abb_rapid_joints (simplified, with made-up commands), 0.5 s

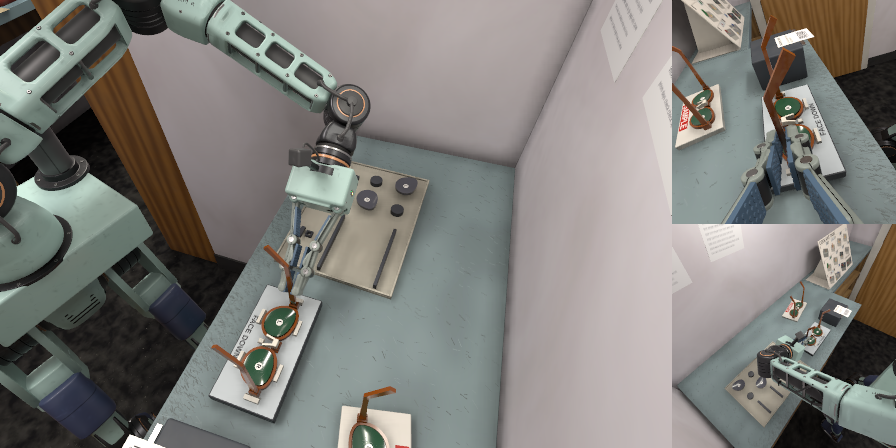R joints -94 67 -62 93 2 75 112, 406 207 962, 23 -83 -50, -96 -27 0, 7. Torso joints 348. Camera 638 -6 1460, -37 52 -77, 82 58 -1
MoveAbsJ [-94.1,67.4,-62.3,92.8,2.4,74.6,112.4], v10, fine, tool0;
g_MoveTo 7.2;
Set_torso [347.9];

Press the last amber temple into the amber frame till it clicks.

MoveAbsJ [-93.9,68.0,-61.8,92.8,2.8,74.1,112.8], v20, fine, tool0;
g_MoveTo 0.3;
